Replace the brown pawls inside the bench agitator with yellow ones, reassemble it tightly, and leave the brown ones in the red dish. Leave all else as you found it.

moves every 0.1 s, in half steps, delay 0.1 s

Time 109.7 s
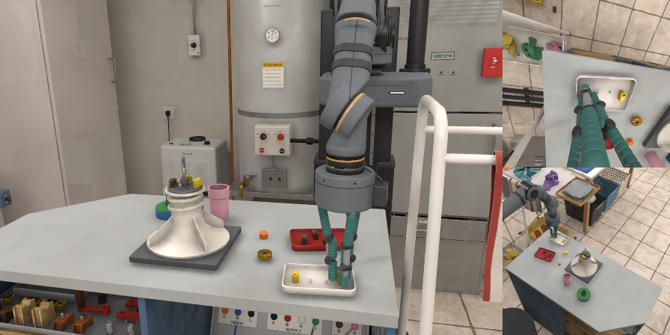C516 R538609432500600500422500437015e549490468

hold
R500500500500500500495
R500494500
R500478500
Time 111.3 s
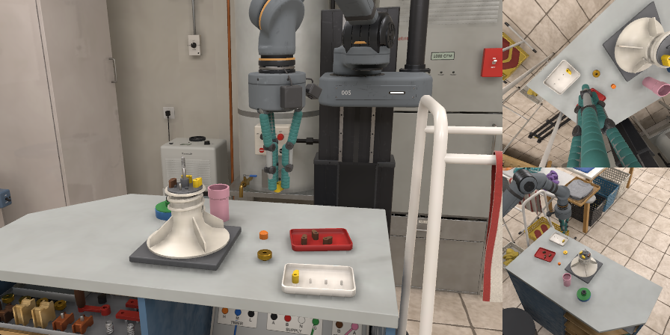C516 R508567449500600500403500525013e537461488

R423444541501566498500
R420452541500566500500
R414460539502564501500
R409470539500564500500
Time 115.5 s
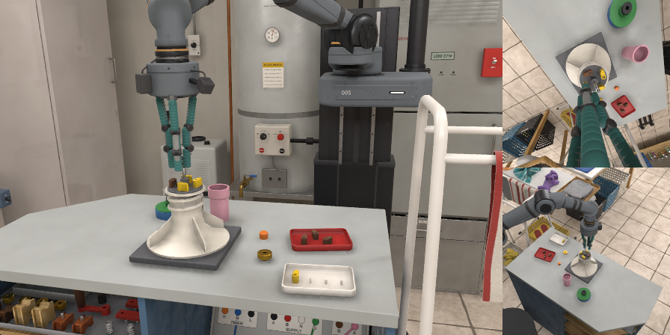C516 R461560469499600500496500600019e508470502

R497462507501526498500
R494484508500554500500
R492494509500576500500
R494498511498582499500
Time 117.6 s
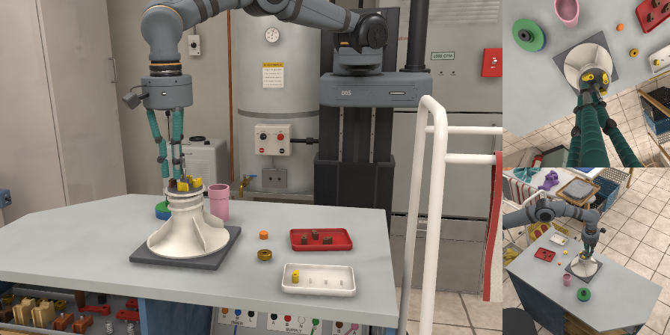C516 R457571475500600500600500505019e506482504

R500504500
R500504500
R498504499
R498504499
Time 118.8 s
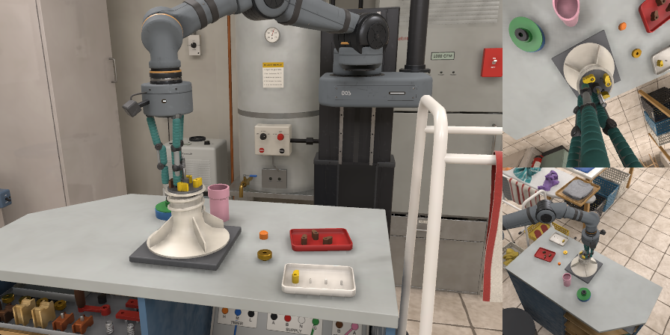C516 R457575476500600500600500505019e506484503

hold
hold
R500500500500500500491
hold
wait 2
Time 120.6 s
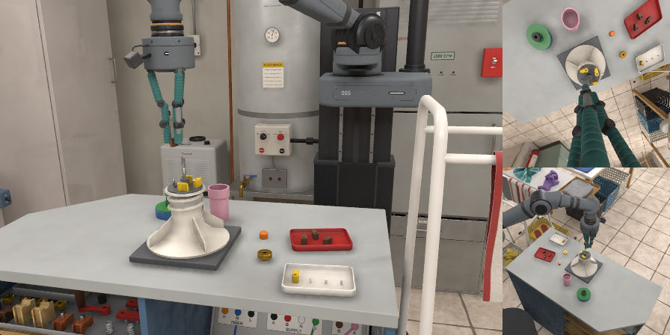C516 R462551476500600499599500516014e513468506

R601498502503448500500
R610504501503446500500
R610510501503444500500e588466502
R606520503501446498500e579476505
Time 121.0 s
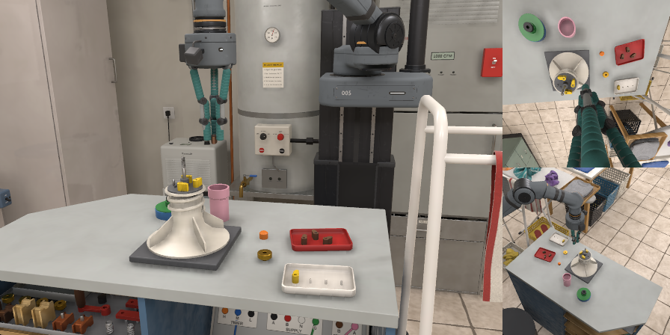C516 R485552476499600499584501554014e532458507

R603532504501446498500
R596546506503446500500
R590558503503446500500
R587566504501446498500
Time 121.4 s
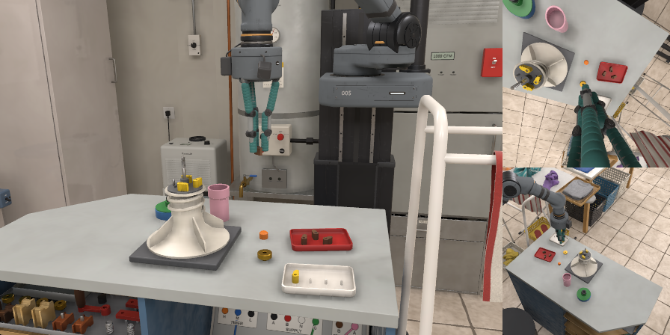C516 R507562477499600500554500584014e546456507

R583568506501448498500
R583570506500446500500
R581568504500446500500
R584570504500446500500
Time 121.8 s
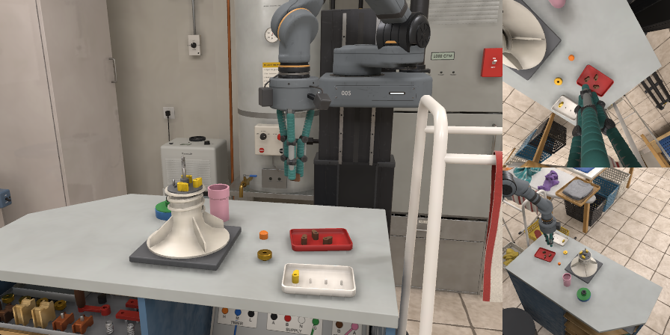C516 R523576478500600500521500598014e552458506

R580570503500448500500
R570576506500452500500
R559584504498456499500e515554479
R537576502498474499500
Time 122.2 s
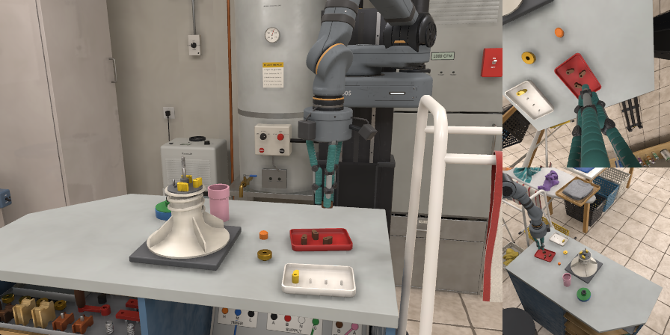C516 R539592480500600500482500598014e558465501

R517564501500490500500
R506540499
hold
hold
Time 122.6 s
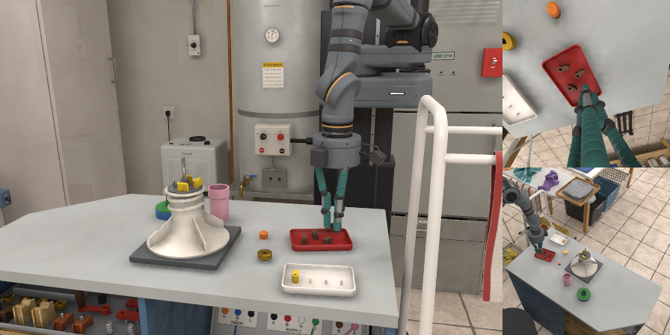C516 R543604480500600500474500597013e557475497

hold
hold
R500516500
R500528500
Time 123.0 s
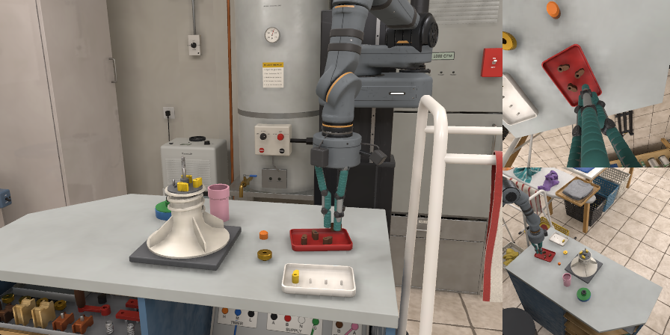C516 R543604480500600500474500597013e557475497

R498526499
R498516499
hold
hold
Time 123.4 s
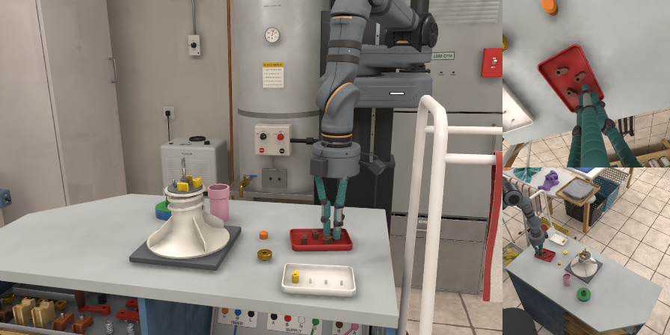C516 R543609480500600500474500597013e556480495

hold
R500502500500500500510
R500502500500500500505
hold
hold
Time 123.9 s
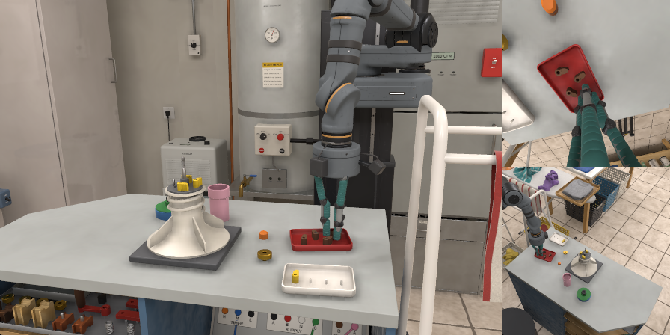C516 R543609480500600500474500597019e556480495

R501490498
R501472498
R497458495
R492454488
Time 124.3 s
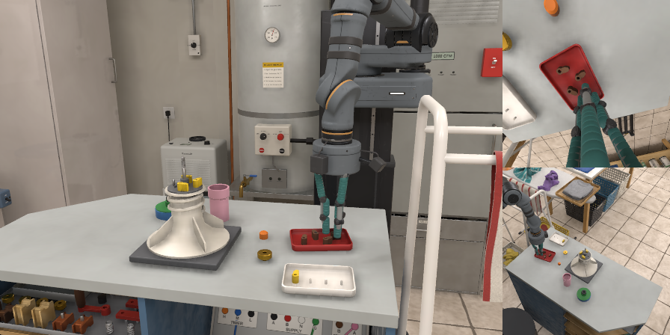C516 R543606479500600500474500597019e557477496

R486458476500484500500
R481466466500452500500
R472476452501428498500
R464488437501418498500
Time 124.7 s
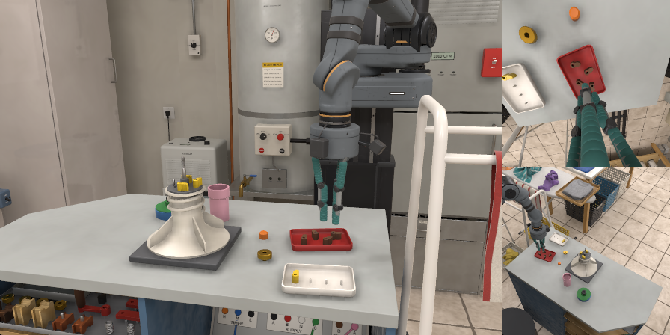C516 R540596473500600500452500588019e557471494

R457496423500416500500
R451496414500414500500
R449496410500412500500
R450496413498414499500
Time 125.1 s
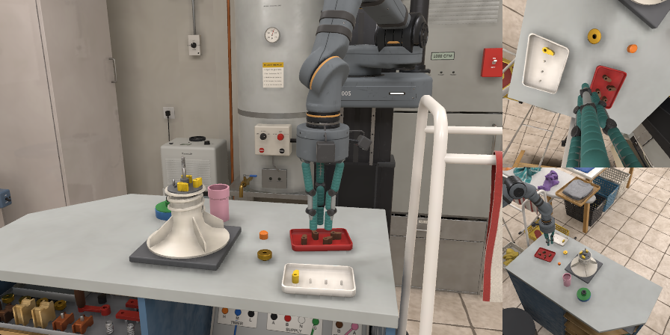C516 R531595458500600501412499548019e552474487

R455500422498414499500e470536468
R463506434497414500500
R474516450497424500500
R477528461497440500500
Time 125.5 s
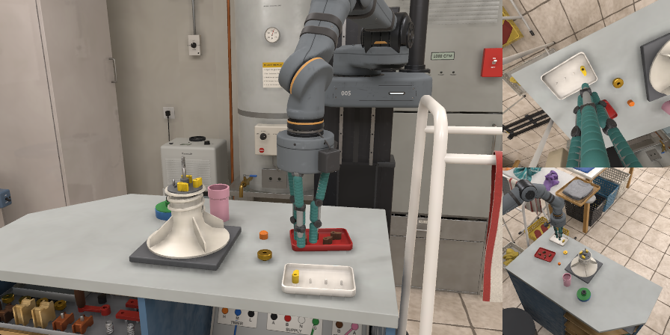C516 R522595441500600501401500484019e545482478

R484538472497462500500
R491546482497484500500
R496538492
R498518499
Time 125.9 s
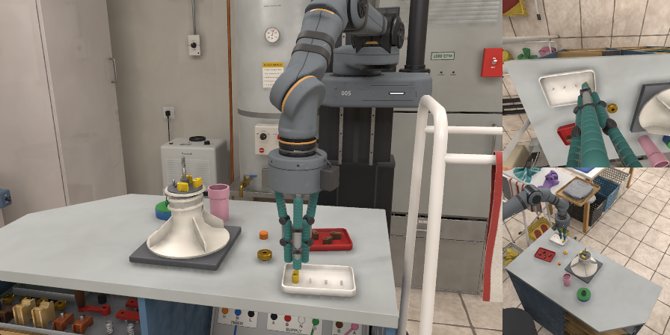C516 R518603435500600501411501454019e540492474

hold
hold
hold
R501502498
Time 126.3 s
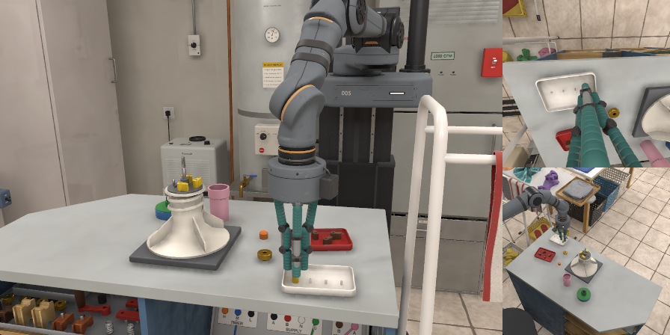C516 R518605435500600500411500454019e540493474

R501506498
R501508498
R498508499
R498506499500508500500
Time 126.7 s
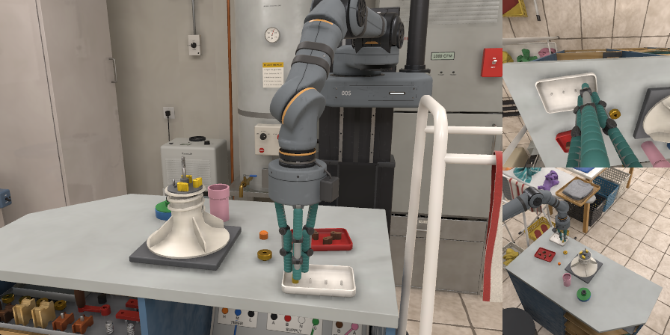C516 R518607435500600500411500455019e540495474

R500504500500522500500
R500502500500530500500
R500500500500532500500
R500500500500534500500
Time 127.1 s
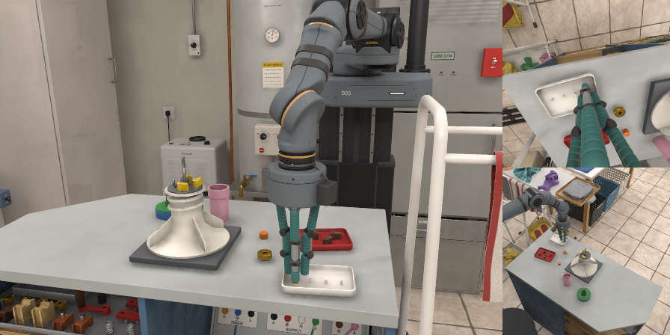C516 R518607434500600500404500473019e540496474

R500500500500534500500
R499502502500526500500
R500504500
R500506500
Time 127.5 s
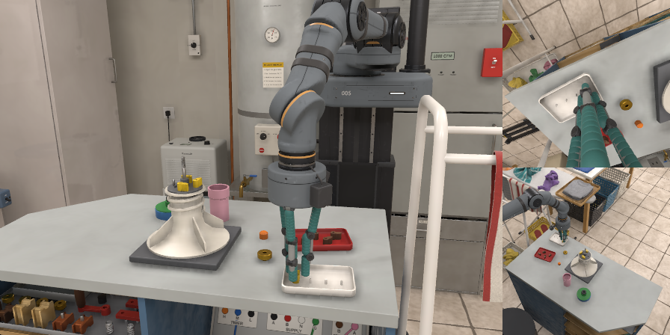C516 R518608435500600500400500491019e540496474

R500508500
R500506500
hold
hold
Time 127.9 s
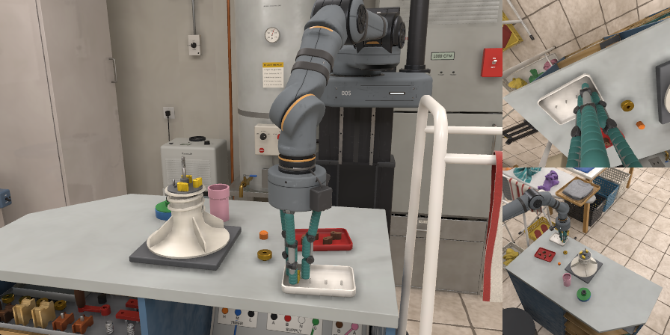C516 R518609435500600500400500491019e540497474

R500500500500500500491
hold
hold
hold
hold
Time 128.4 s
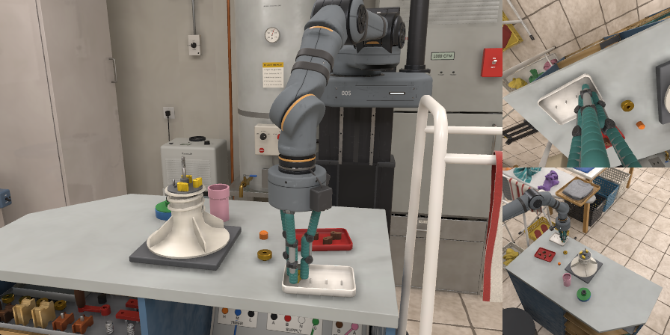C516 R518609435500600500400500491014e540497474

R500500500500500500495
R500498500
R500482500
R499462502
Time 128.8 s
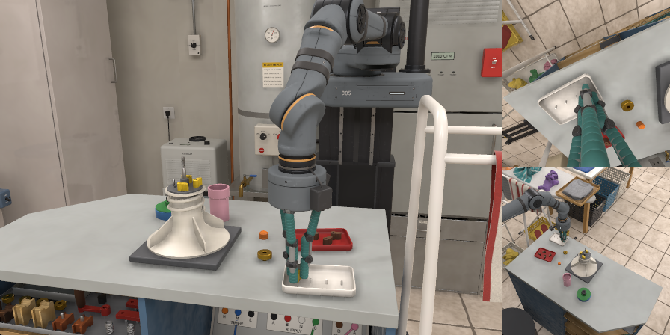C516 R518608435500600500400500491013e540497474

R495436506
R487418510500506500500
R478414518501534498500
R470422524501564498500e496456527
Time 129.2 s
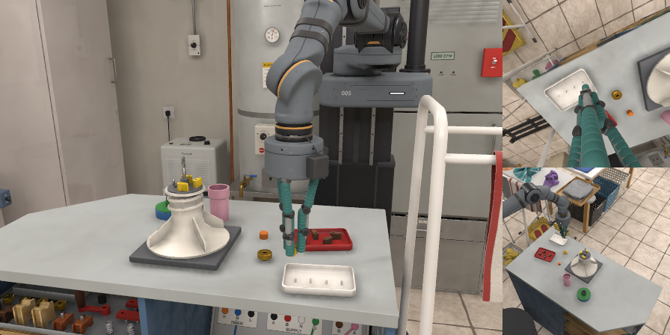C516 R515591437500600499400500502013e541483478

R459430528501580498500
R455432533501586498500
R453434536503588500500
R453436536503586500500
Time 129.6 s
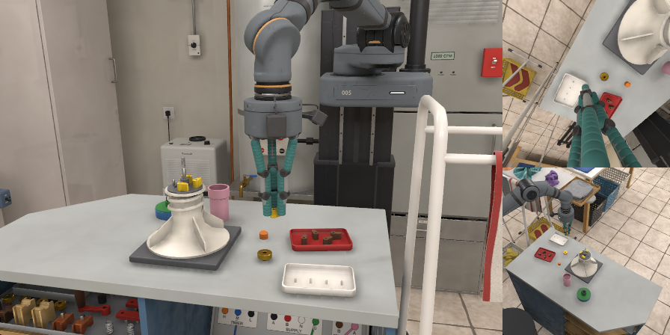C516 R507578442500600499416501554013e539477483

R452434533500586500500
R454436535500584500500
R453440536500584500500
R447444537500586500500
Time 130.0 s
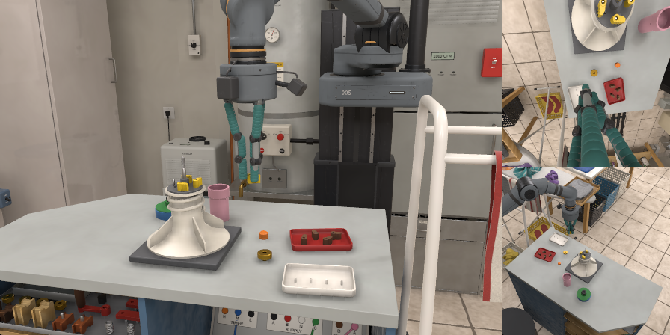C516 R497563450500600499466501594013e535470490

R442454540501586498500
R439462540501586498500e467506522
R435474542500586500500e462512521
R433482544502586501500
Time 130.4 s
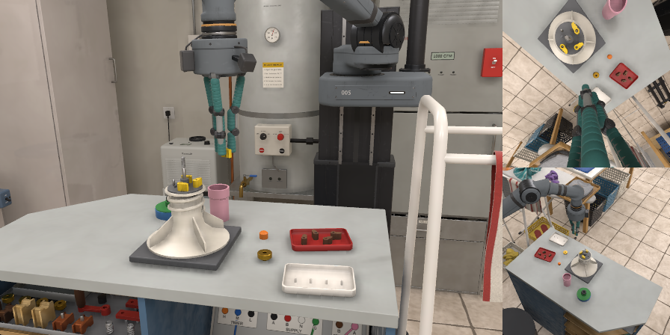C516 R484553459500600499531500595013e529468496

R427490546502586501500
R425496545500584500500
R428500544500584500500
R433500544499584502500
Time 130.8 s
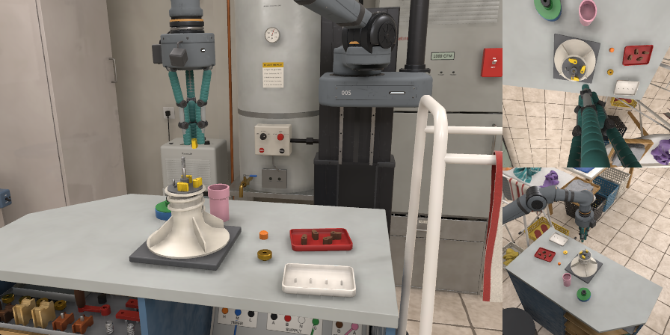C516 R468551469500600500583499556013e518471500

R447508534499576502500
R459522526500566500500
R477550512500538500500
R491574505500512503500
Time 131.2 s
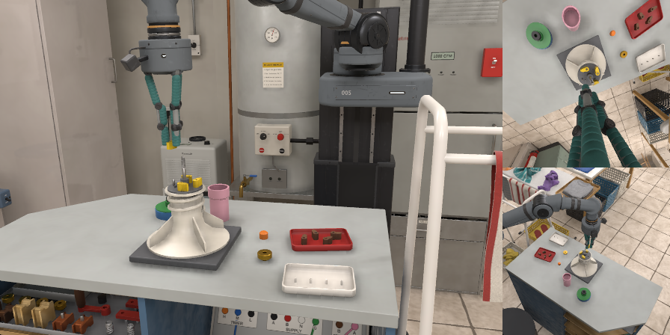C516 R457555476501600500600499506013e508476504

R500574500
R501558498
R500532500
hold
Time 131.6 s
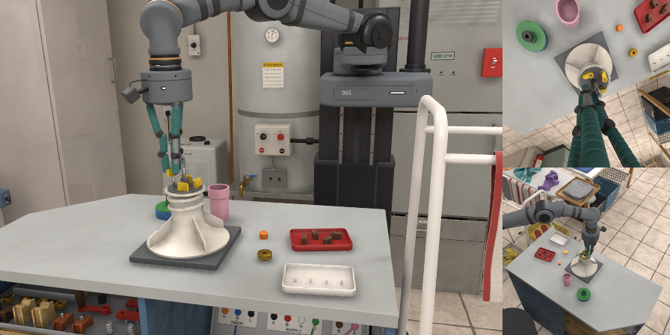C516 R457569476500600500600500504013e507485503

R501500498
Re501506498
hold
hold
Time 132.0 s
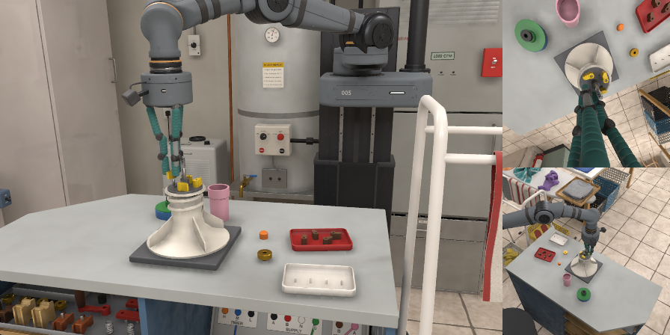C516 R457570476500600500600500504013e508486503

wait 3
R499500502
R497502503
R497506503
R498508499
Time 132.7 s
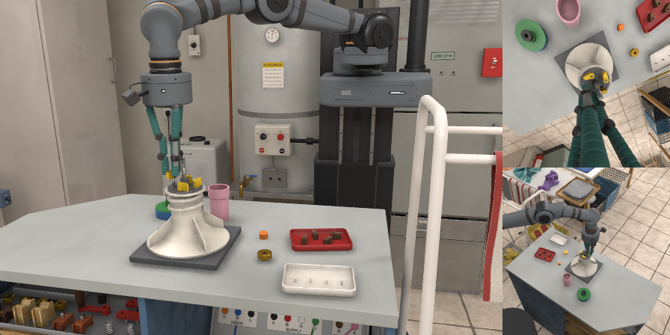C516 R456570476500600500600500504013e508486504

R498510499
R500510500
R500510500
R500510500
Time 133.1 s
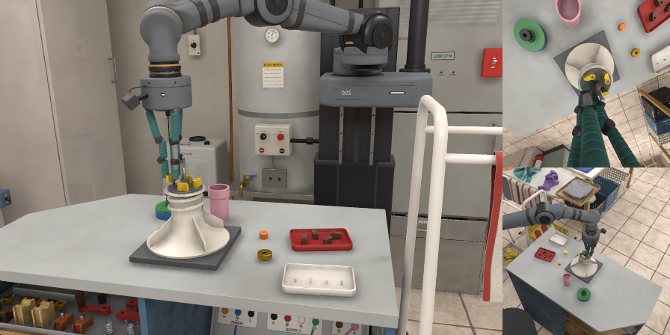C516 R456572476500600500600500504013e507487503

R500510500
R500508500
R500508500
R500506500
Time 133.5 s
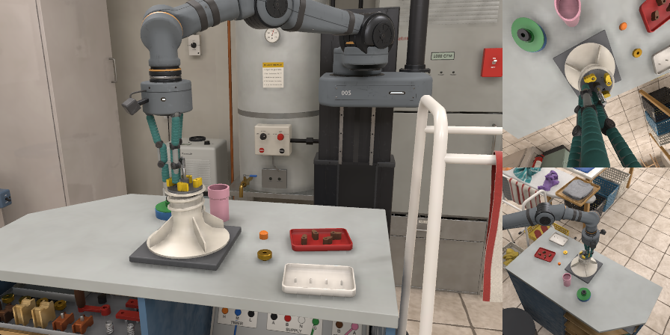C516 R456574476500600500600500504013e507488503

hold
hold
R500502500500500500510
R500502500500500500504
hold
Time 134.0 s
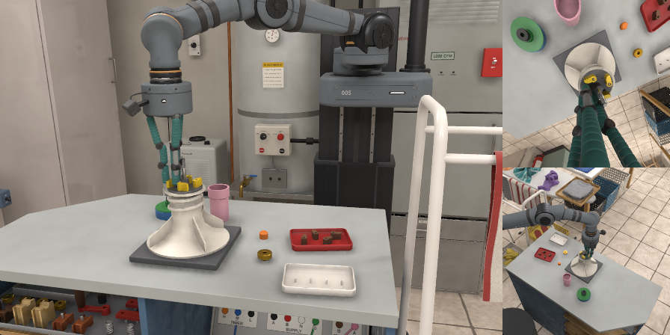C516 R456575476500600500600500504017e507489503

hold
R500492500
R500480500
R500464500
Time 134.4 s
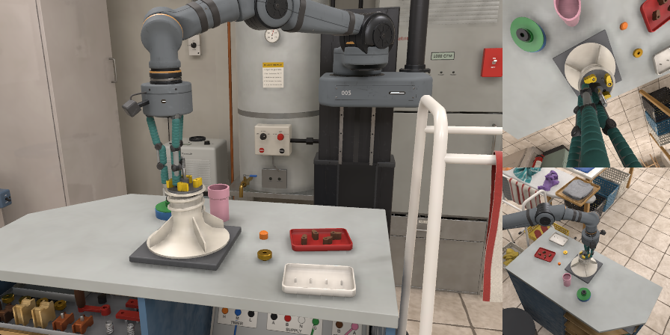C516 R456574476500600500600500504018e507489503

R500448500
R500438500
R500432500
R500446500
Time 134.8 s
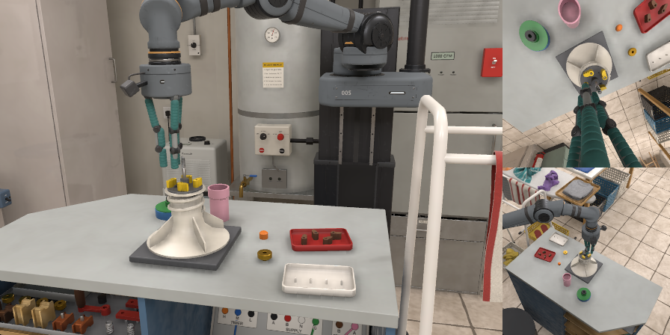C516 R456562476499600500600501504018e508480504

R502476501
R501496498
hold
hold
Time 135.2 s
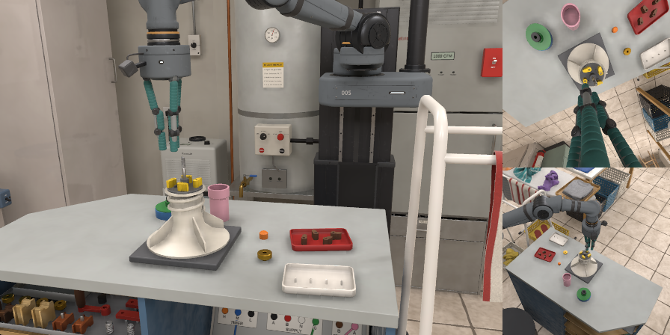C516 R456556476499600500600501504018e508478504

R498482509500494500540
R498466522500484500540
R493472546500454500540
R490490566501426498540
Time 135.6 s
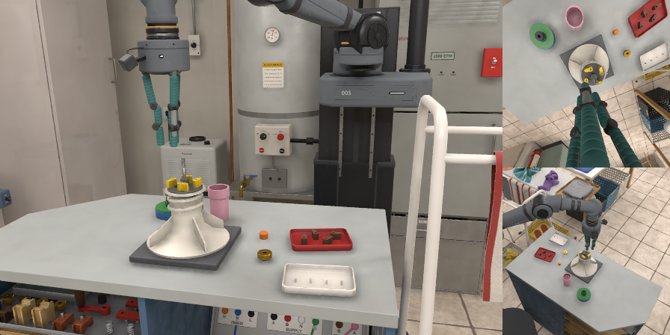C516 R456552479499600500599501515030e508473508

R487502580501414498540
R484510583501410498540e493480543
R487518580501410498540e493490541
R487526570500410500540
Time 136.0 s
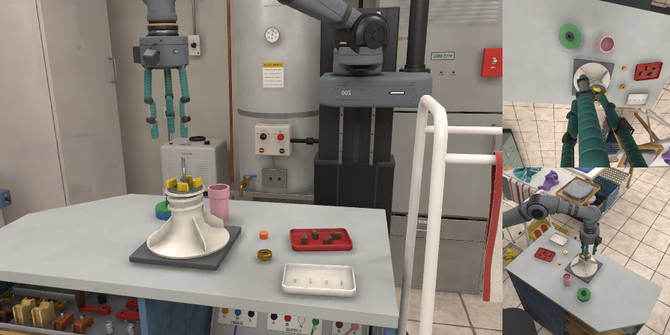C516 R453552494500600500575500566061e508469515

R486536561500410500532
R486546555501410498500
R486560553501412498500
R484574549500412500500
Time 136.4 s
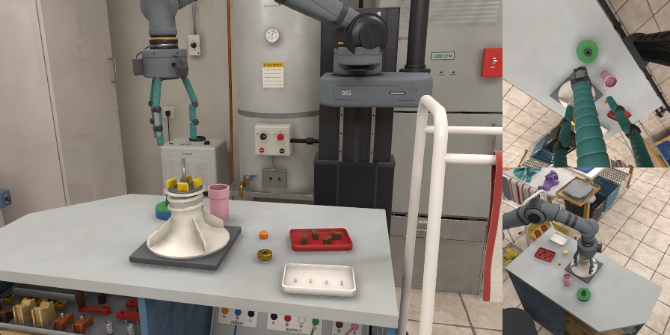C516 R450560508500600500516500599097e504469522

R482582547502412501500
R484588549502412501500
R484594541500418500500e470550522
R488594531500428500500e472558516
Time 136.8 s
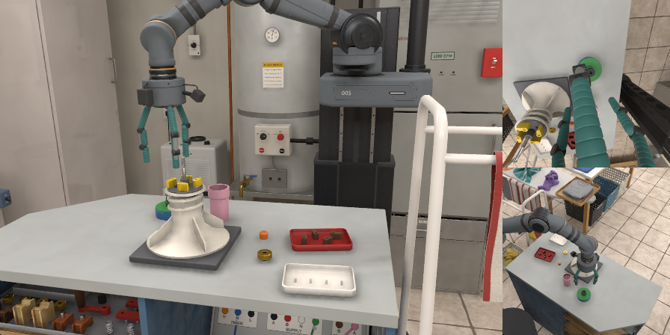C516 R446578519500600500451500587102e497476527

R492586519499458502500
R497572510499486502500
R499542504
hold
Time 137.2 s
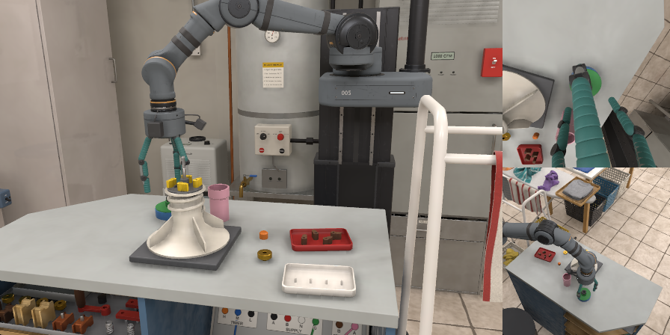C516 R444597524501600500424501565102e491488530

hold
hold
R500524500
R500548500
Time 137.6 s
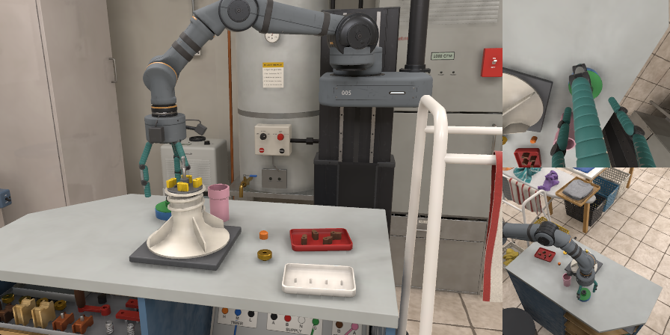C516 R445599524500600500424500565102e491489530

R500556500
R501548498
R502530501
R500510500
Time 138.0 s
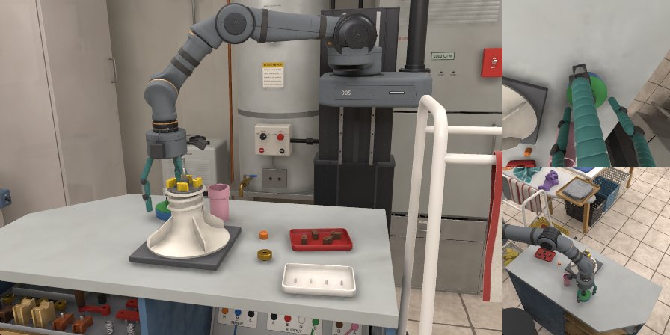C516 R445610524501600500424501565102e488498530

hold
hold
R500500500500500500477
hold
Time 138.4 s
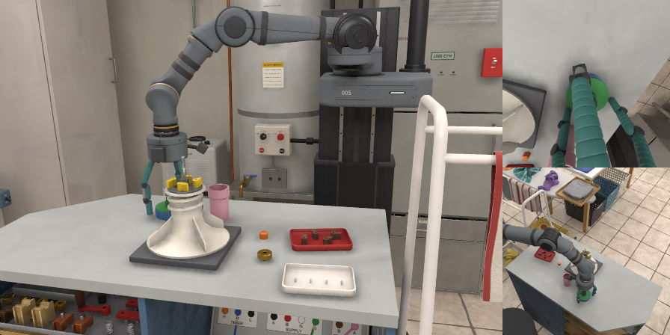C516 R445611524500600500424500565102e489498530

hold
hold
hold
hold
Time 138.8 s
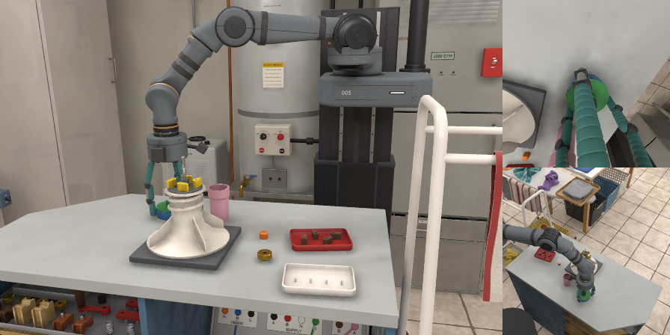C516 R445611524500600500424500565085e489498530

R500500500
R500500500500500500494
R500490500
R500472500
R500450497
